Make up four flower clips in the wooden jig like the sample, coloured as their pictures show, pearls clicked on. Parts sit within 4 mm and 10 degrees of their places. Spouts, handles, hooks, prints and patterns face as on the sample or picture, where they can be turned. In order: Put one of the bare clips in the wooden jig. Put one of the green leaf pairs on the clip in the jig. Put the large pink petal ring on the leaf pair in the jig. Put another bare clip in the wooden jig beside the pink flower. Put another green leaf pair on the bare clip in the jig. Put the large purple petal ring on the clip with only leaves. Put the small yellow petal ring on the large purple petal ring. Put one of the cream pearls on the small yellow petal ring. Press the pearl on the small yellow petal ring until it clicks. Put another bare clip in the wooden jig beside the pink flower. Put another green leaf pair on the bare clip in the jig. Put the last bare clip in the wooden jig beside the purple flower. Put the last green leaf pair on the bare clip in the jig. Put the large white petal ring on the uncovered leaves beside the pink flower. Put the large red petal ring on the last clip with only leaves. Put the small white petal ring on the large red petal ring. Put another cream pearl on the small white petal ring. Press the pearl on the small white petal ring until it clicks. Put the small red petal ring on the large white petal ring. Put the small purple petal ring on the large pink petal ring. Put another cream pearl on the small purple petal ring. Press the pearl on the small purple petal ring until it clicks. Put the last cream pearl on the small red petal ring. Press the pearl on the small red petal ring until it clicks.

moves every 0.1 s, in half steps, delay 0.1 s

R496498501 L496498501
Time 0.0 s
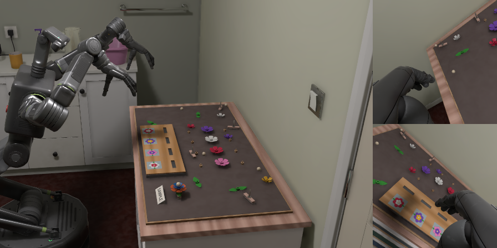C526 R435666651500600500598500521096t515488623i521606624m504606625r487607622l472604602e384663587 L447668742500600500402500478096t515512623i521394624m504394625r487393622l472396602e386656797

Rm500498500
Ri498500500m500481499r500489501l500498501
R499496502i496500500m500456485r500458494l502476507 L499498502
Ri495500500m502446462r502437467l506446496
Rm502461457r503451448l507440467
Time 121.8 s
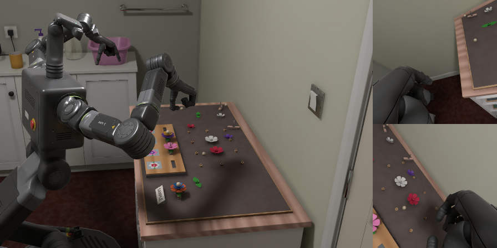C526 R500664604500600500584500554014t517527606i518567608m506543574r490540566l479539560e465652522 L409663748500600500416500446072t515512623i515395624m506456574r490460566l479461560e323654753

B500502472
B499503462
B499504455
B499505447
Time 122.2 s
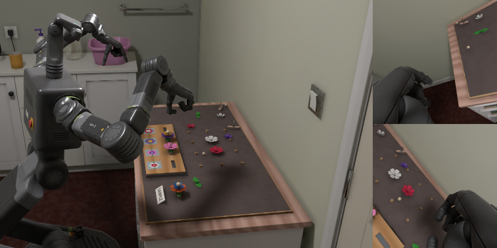C526 R497664592500600500589500545014t517527606i518567608m506543574r490540566l479539560e454652514 L421663744500600500411500455072t515512623i515395624m506456574r490460566l479461560e336654758

B500505439
B500506433
B500506427
B499507422
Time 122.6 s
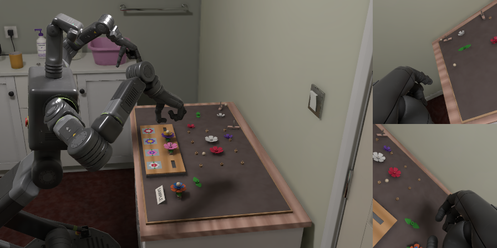C526 R487664570500600500596500527014t517527606i518567608m506543574r490540566l479539560e430652502 L442663734500600500404500473072t515512623i515395624m506456574r490460566l479461560e361654764

B499507420
B499507417
B500507415
B500507415
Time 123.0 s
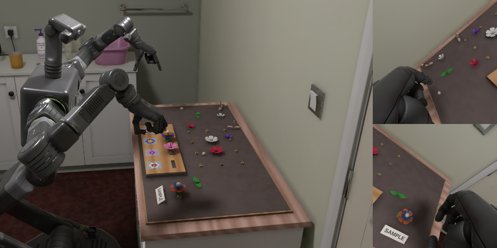C526 R470664547500600501600500503014t517527606i518567608m506543574r490540566l479539560e398652494 L464663716500600500400500497072t515512623i515395624m506456574r490460566l479461560e393654765

B499507416
B499507419
B499507422
B500506426
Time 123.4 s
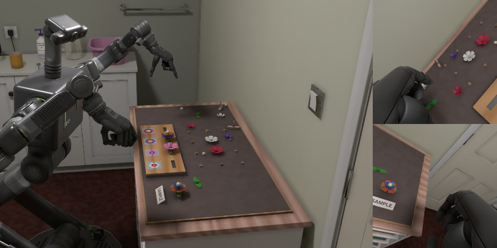C526 R447664528500600501598500479014t517527606i518567608m506543574r490540566l479539560e365652493 L482663694500600500402500520072t515512623i515395624m506456574r490460566l479461560e424654758

B500506432
B499505439
B499505446
B499504454
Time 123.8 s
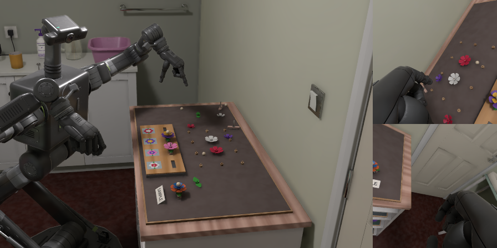C526 R427664517500600500592500462014t517527606i518567608m506543574r490540566l479539560e340652498 L492663674500600500407500538072t515512623i515395624m506456574r490460566l479461560e447654747

B500503462
B500502471
B500502481
B500501490
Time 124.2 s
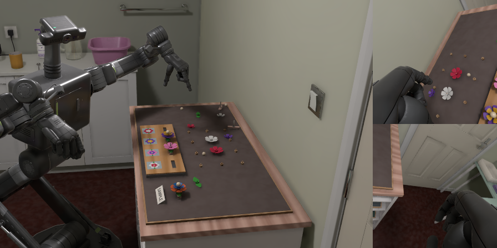C526 R417664513500600500589500454014t517527606i518567608m506543574r490540566l479539560e328652502 L495663663500600500411500546072t515512623i515395624m506456574r490460566l479461560e457654741

hold
hold
L512506505t500499500i500505501
L523514511500498500500t500494501i500511501
